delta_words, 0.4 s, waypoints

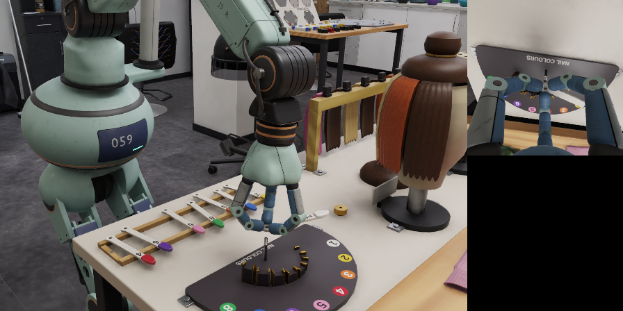R 54 381 652, -6 100 -3, 93 6 35, 11, tips 0 -12 132, 12 6 132, -13 7 133. Base. Camera 448, 0 36 93, 100 -1 0

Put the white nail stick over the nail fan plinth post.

R left 1 down 14 near 2 tipnear 1 cw 1 tipleft 2 close 11t500502499i495498497m505498496 B500500500
